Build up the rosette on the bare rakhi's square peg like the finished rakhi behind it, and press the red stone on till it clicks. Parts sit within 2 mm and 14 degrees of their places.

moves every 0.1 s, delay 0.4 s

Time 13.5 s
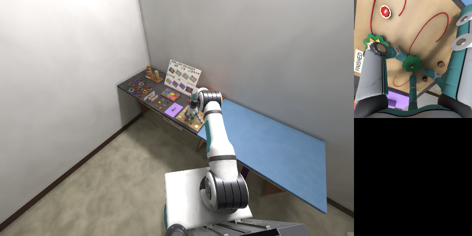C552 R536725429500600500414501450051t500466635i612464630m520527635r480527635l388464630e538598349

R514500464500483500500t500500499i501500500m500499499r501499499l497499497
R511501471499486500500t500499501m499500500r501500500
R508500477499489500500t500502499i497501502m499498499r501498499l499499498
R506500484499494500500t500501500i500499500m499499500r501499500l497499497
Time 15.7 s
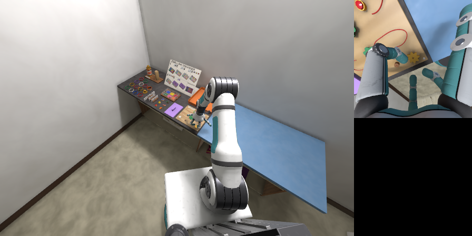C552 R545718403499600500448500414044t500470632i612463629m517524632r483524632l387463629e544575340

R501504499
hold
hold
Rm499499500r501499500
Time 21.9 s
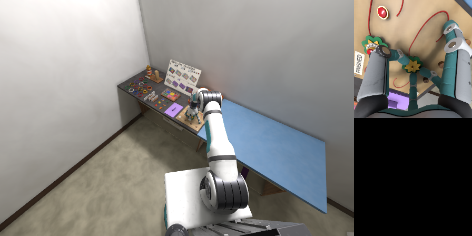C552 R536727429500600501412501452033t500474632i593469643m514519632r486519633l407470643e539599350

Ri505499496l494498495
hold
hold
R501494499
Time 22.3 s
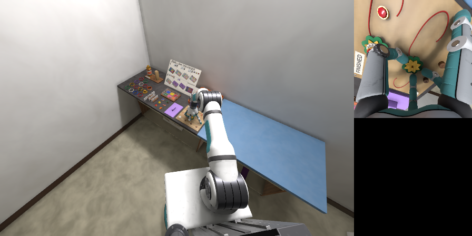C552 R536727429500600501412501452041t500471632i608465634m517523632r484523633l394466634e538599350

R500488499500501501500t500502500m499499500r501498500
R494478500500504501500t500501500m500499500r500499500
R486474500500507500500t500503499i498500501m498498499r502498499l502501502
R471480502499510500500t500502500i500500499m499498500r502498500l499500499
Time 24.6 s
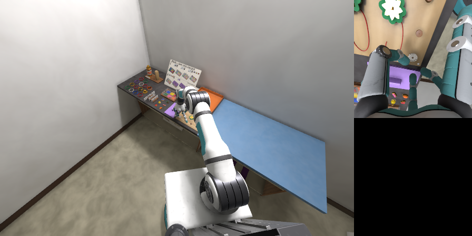C552 R508717432500600500402500479034t500475632i611464631m515520632r485521633l387464629e525598348

R501516500
R501510499
hold
hold
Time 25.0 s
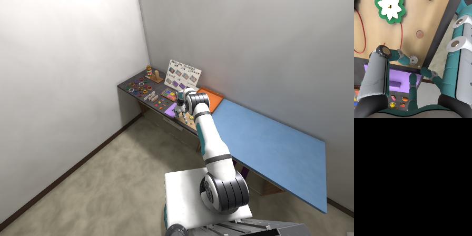C552 R508723432500600500402500479034t500475632i611464631m515520632r485521633l387464629e524604349

R501499499
Rt500501500m499499500r501499500
Rt500505500m497496500r503496500
Rt500508500m495494500r505493500
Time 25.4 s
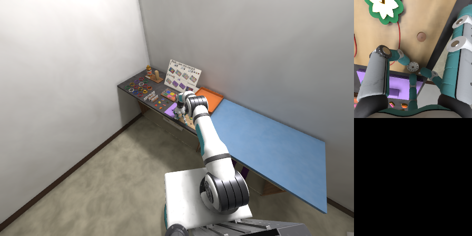C552 R508727432500600500402500479034t500475632i611464631m515520632r485521633l387464629e524606350

Rt500510500m493492500r506491500
Rt500501499m499499499r501499499l501500501
Rt500502497i499500501m498498497r501498497l504501504
Ri496501504l506502505
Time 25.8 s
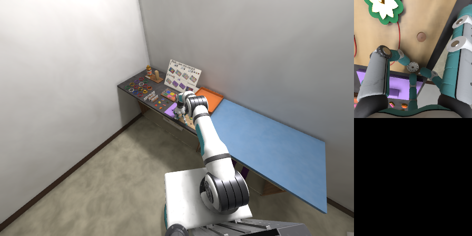C552 R508728432500600500402500479031t500477632i611464631m514519632r486519633l387464629e524606350

Rt500504498i494502505m498497498r502498498l506502505
Ri494502505m498497499r502498499l506502505
Ri495502504l506502505
Ri495502504l506502504
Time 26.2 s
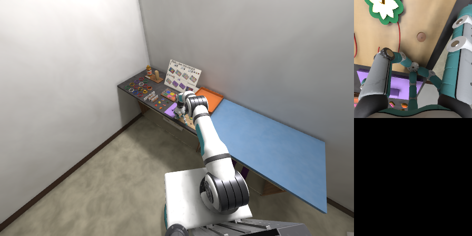C552 R508727432500600500402500479021t500481632i611464631m511515632r489515632l388464630e524606350

R501498499l506502504
R501493499l506502504
R502487499500498501500l506502504
R506477499501489501500
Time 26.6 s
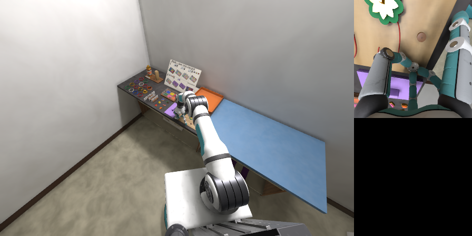C552 R508727432500600500402500479021t500482632i604466637m511515633r489515632l395466636e524606350

R514472498500479500500
R529478497500471500500
R543490496500467500500
R545497496500469500500
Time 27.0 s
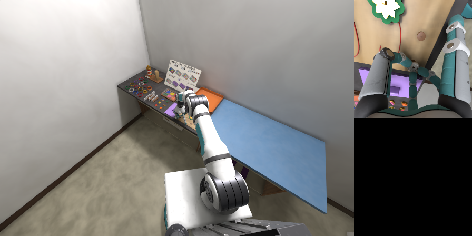C552 R508725432500600500403500477021t500482632i601467639m511515633r489515632l403469641e525604349

R539500497500473500500
R531501497500478499500
R525500497500483499500
R516499498500490500500m498496497r502498499
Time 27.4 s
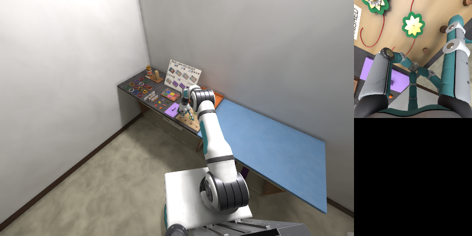C552 R522716431499600500423500436021t500482632i601467639m511515633r489515632l405469643e533594348

R510499499500496500500
R505499499
hold
hold
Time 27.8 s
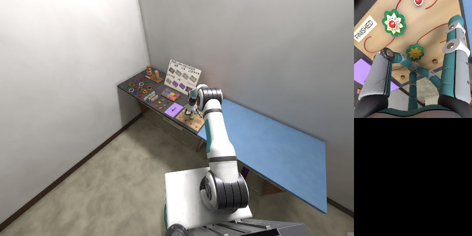C552 R533717430500600500445500417021t500482632i601467639m511515633r489515632l405469643e537593348

hold
hold
hold
R501504499
R501509499
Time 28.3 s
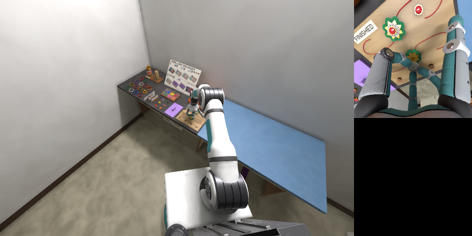C552 R536717430500600500448500415021t500482632i601467639m511515633r489515633l405469643e539593348

R501512500
R501512500
R501510499
R501506499
R500504498
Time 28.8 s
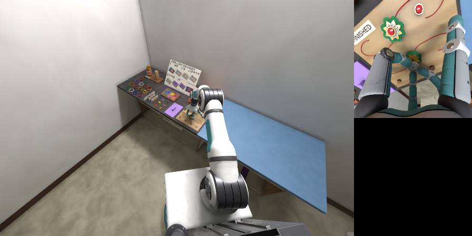C552 R536720430500600500448500415021t500482632i601467639m511515633r489515633l405469643e539594349

R500502499
R500502499
R501502499
hold
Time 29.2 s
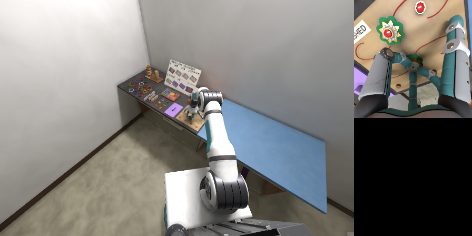C552 R536724430500600500448500415021t500482632i601467639m511515633r489515633l405469643e539598350

hold
hold
R500500499
R500501499t500502498m499496497r501499499
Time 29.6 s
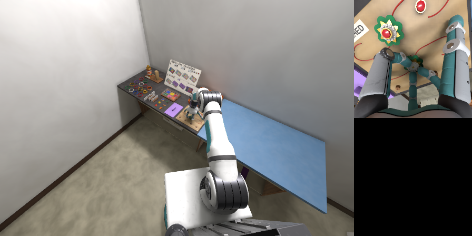C552 R536725430500600500448500415021t500482633i601467639m511515633r489515633l405469643e539599350

R501501499t500501499m500499499
R501500499t500499500m500501500r500501500
Rm500501500r499501500
Rt500499500m501501500r499501500
Rt500496500i505498496m502503500r497503500l493498495
Rt500495500i507498494m503504500r497504500l488496492
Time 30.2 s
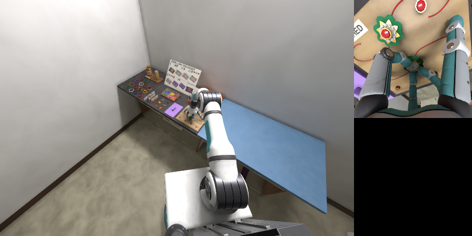C552 R536726430500600500448500415021t500481632i601467639m512515632r489515633l405469643e539599350

Ri507498494m502503500l487496491
Ri508497493l489496491
Rl493498494
hold
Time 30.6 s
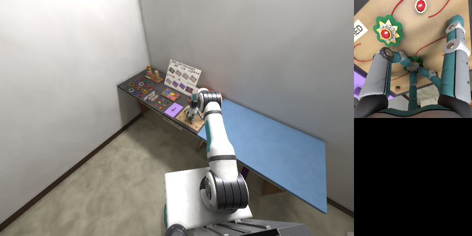C552 R536726430500600500448500415026t500479632i603467638m513517632r488517633l402468641e539600350

Rl497499498
Ri501500499
hold
Rl499500499
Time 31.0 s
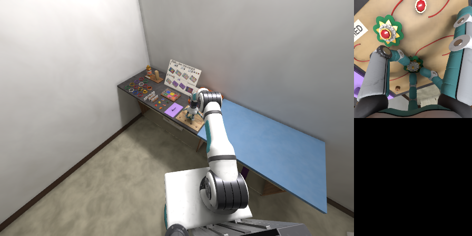C552 R536726430500600500448500415032t500476632i611464631m514519633r486519633l390464632e539600350

R500498499
R500494499l498499498
R502488499t500502500m499499500r501499500
R506480501t500501500m499500500l499499499
R513475503500499500500t500502499i498501502m499498499r502498499l501500501
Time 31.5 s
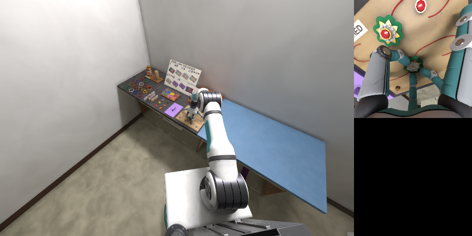C552 R536726430500600500448500415032t500476632i612464630m514519633r486520633l389464631e539600350

R527481507500497500500t500501500i501500500m499499500r501499500l500500499
R538491510500497500500t500501500m500499500
R539499510500497500500t500502499i498500501m499498499r501498499l501500500
R534500509501497500500t500501500i500499500m499499500r501499500l498499498
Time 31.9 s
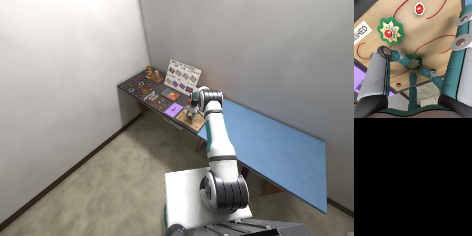C552 R537721430500600500448500415030t500477632i612464629m514519633r486519633l387463629e539596349

R528500507i501499499r500499500
R521499506500499500500t500502499i501500499m499499499r501498499l497500498
R514500503500499500500t500499500i502500498m500500501r500500501l496499497
R508500501t500501499i501500499m499499499r501499499l498500498
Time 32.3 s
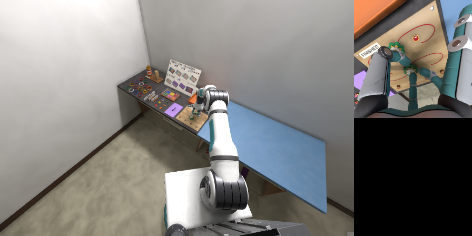C552 R551717434500600500452500413028t500478632i612464631m513518632r487518632l391464633e546597349

R504499500t500500501i502499498m500500501r500500501l498499498
Rt500501500i501500499m500499499r501499499l499500499
Rt500502499i496501504m499498499r502498499l501500501
Rt500500501i501500499m500500501r500500501l499500499
